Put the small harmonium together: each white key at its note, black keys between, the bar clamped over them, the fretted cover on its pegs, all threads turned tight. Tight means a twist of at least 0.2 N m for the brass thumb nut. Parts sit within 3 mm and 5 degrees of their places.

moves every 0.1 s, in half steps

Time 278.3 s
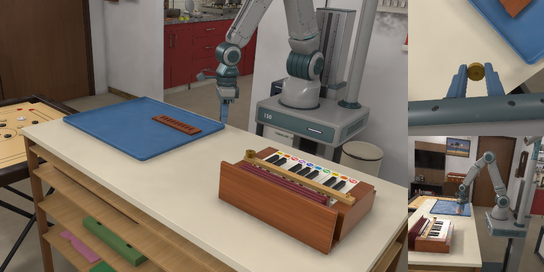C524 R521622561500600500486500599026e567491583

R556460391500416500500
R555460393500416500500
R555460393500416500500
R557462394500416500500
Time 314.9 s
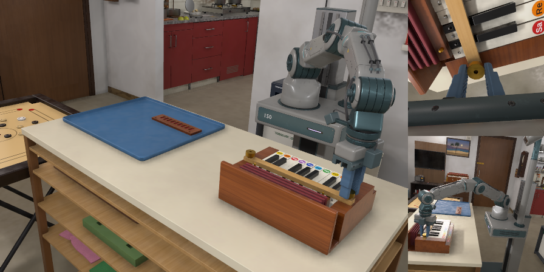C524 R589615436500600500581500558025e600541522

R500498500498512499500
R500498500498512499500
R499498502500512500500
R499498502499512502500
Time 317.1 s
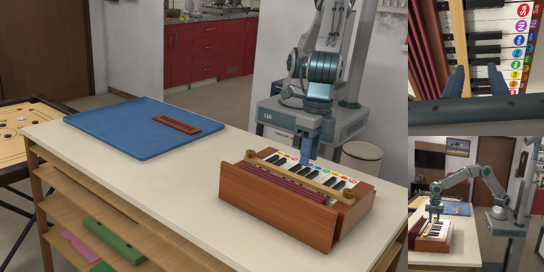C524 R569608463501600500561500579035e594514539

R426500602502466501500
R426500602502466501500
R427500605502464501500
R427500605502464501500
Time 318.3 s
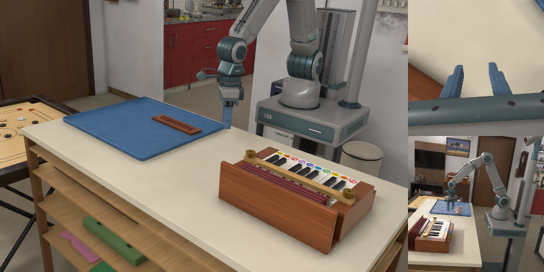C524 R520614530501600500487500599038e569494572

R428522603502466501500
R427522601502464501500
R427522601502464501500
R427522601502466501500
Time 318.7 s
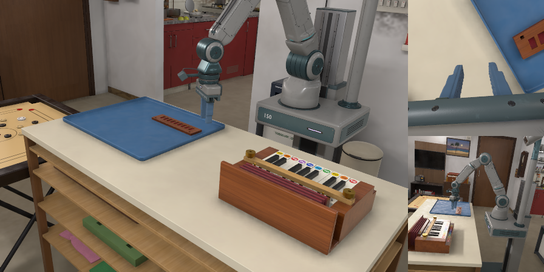C524 R504618552500600500461500592038e559495580

R429522602502466501500
R429522602500466500500
R429522602500466500500
R428522599502466501500
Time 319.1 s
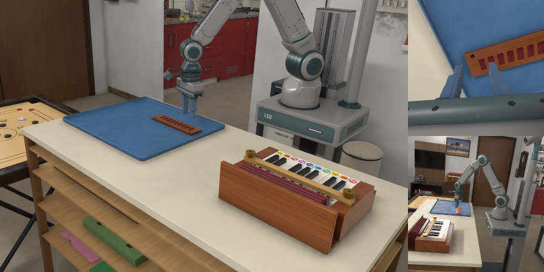C524 R489623574500600500439501579038e547498589

R432522597502466501500
R444518581502472501500
R460510555502480501500
R477504528500490500500
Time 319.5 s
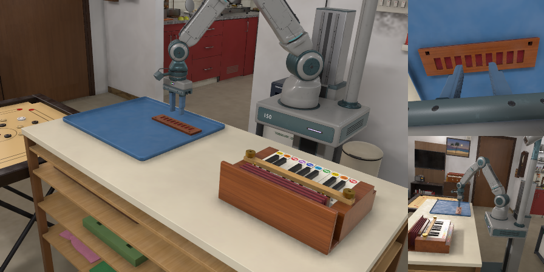C524 R478626589500600500426500567038e538503598

R493502512
hold
R500500500501500503500
hold
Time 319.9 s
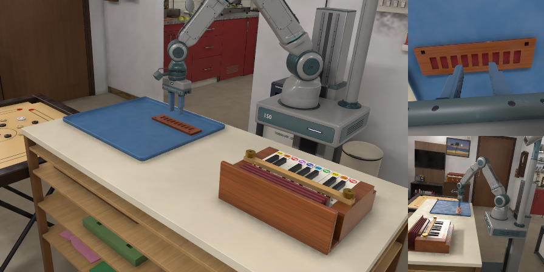C524 R477627590500600500425500566038e537504599

R500500500500500500500
R500508500500500500492
R503522499500500500500
R504536500
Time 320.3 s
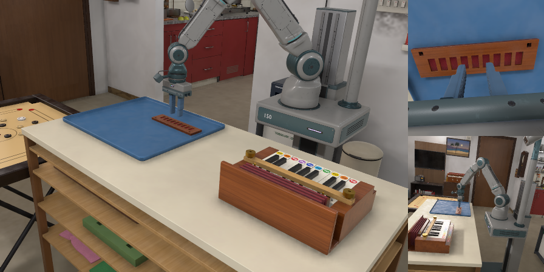C524 R478630590500600500425500566030e536505599

R503548502499500497500
R503548502
R500532500
R501514498
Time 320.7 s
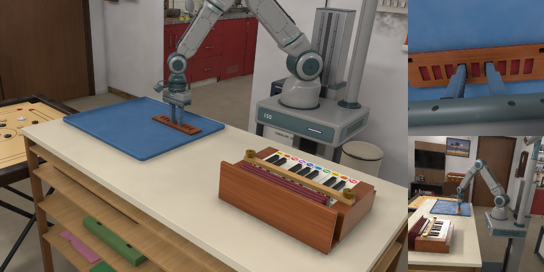C524 R478638590501600500425501566030e531509599

hold
hold
R500500500
hold
R500500500500502500470
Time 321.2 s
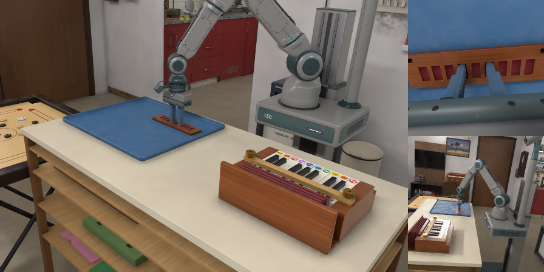C524 R478638590501600500425501566028e530509598

hold
hold
hold
R500494500
R500480500
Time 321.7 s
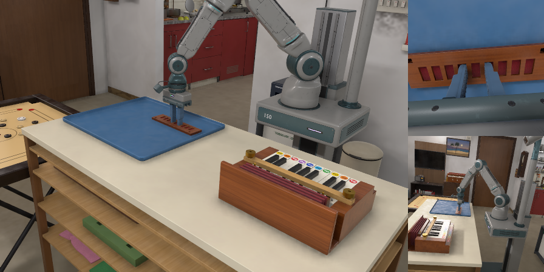C524 R478638590501600500426501567026e531509598

R507462488
R521446466
R538444436
R554452411
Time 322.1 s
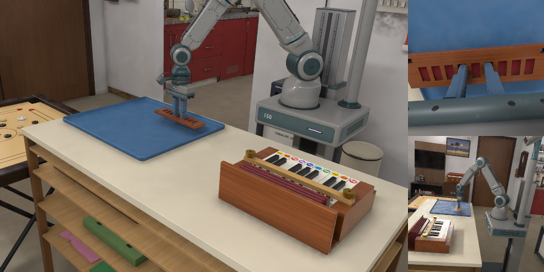C524 R482628583501600500426501567026e539503596

R562460397
R565462392
R565464392
R564464394
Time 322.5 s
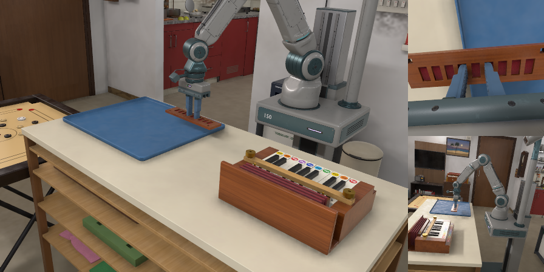C524 R496620560501600500426500567026e551497586

R564464394
R565464392
R565464392
R565464392
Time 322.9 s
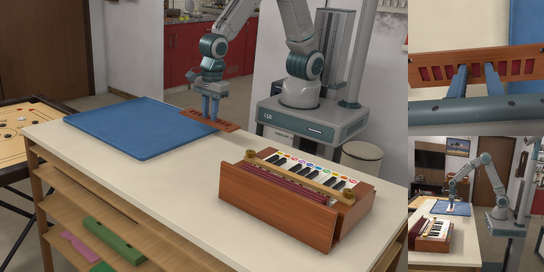C524 R511612537501600501426500567026e561494579

R565468392
R566476391
R567484389
R567492389
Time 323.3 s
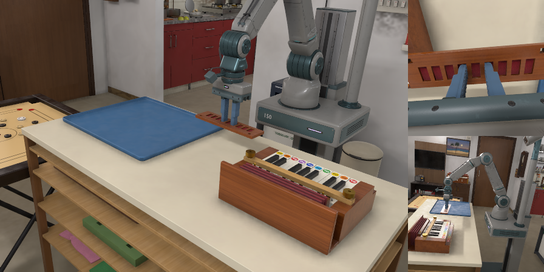C524 R524607516501600501426500567026e567496571

R567496389
R567500389
R567500389
R567500389
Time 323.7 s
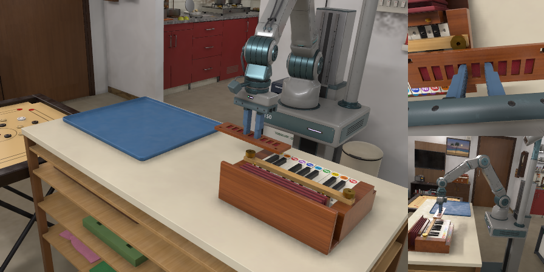C524 R540606489501600501426500567026e570502558

R567500389
R567500389
R564502394
R558506404
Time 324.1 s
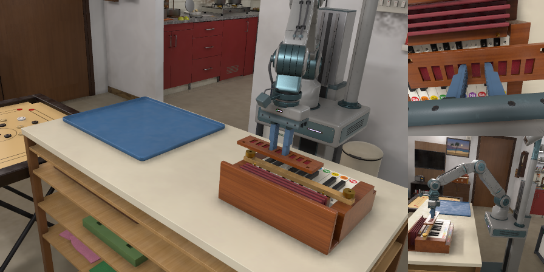C524 R554606468501600501426500567026e575513543

R542512430
R520520468
R504516493
R499506502
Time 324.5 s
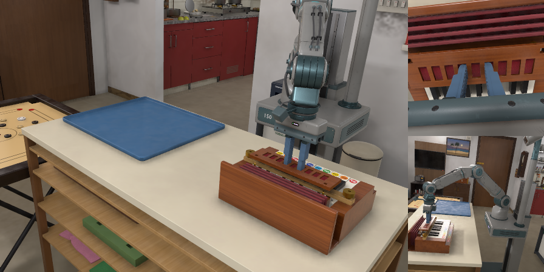C524 R561610456501600501426500567026e577520537

hold
hold
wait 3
R498500499
R498502499
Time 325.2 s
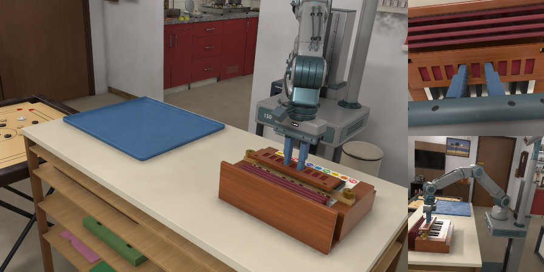C524 R561610456501600501426500567026e577520537

R500506500
R500508500
R500510500
R498510499499498502500
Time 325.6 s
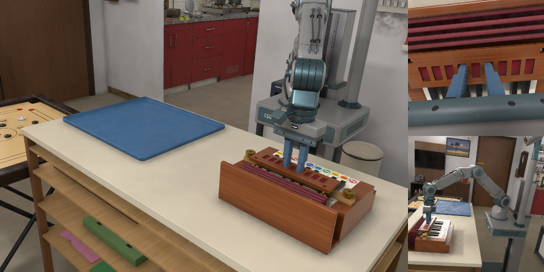C524 R561612456501600501426500567026e577520536

R500510500
R500508500500500500500
R499510502
R499510502
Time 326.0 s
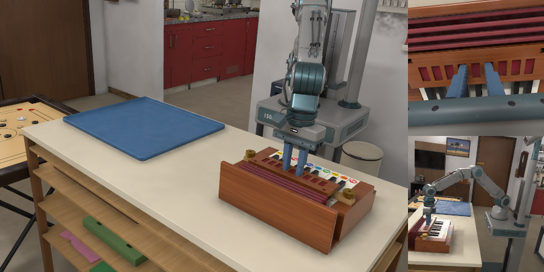C524 R561614456500600501425500567026e577521535

R500508500
R500508500
R500506500
hold
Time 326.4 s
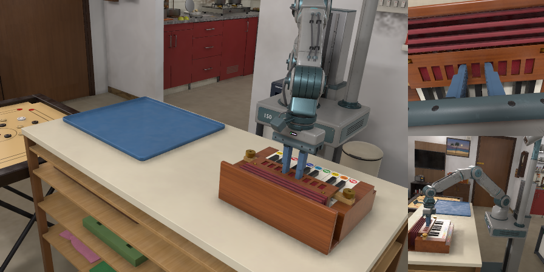C524 R561615456500600501425500567026e577522535

R500502500
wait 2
R500504500500500500510
R500504500500500500504
R502504501
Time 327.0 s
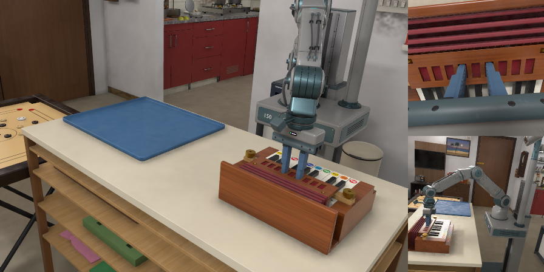C524 R561615456500600501425500567030e577522535

hold
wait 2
R500498500
R502488501
R501466503
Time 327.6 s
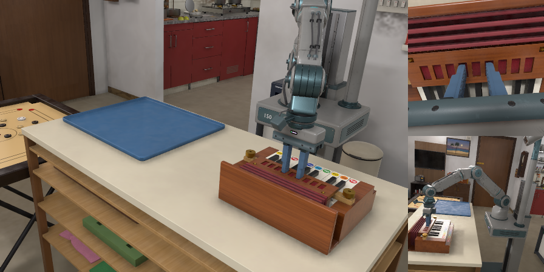C524 R561614456500600501425500567030e577521535

R501444503
R511430516500500500516
R530426538
R545426559500500500534
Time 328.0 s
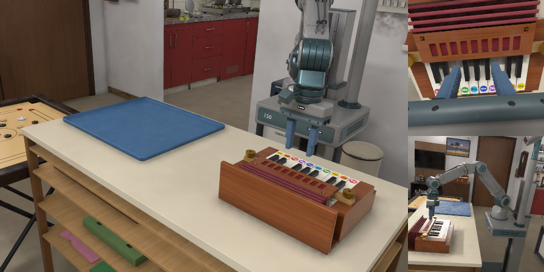C524 R565599461500600500425500567061e579513542

R552428571
R555432575500500500520
R556432576
R556434573500500500518
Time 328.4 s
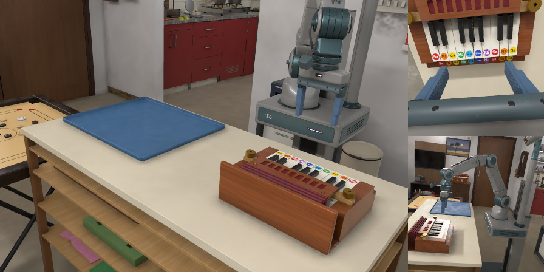C524 R577584477500600500425500566100e586498559

R555436570
R545446559501500498506
R533462542
R518480523
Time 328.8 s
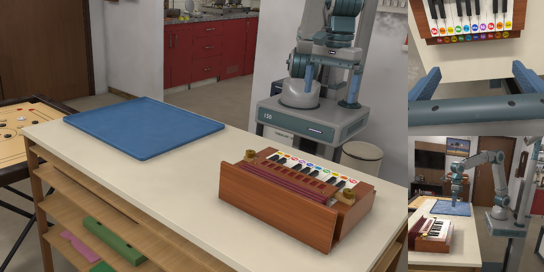C524 R585573489500600499425501566110e591490573

hold
hold
hold
hold
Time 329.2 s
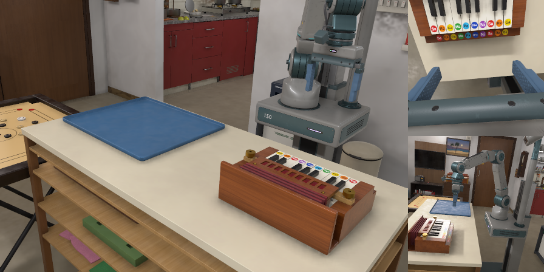C524 R586573489500600500425500566110e591489574

hold
hold
hold
hold
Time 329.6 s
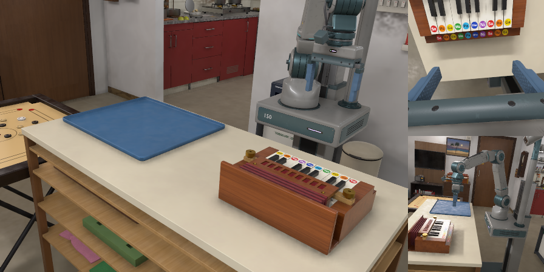C524 R586573489500600500425500566110e591489574

hold
hold
hold
hold
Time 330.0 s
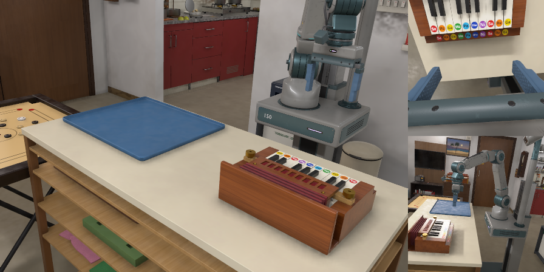C524 R586573489500600500425500566110e591489574

done
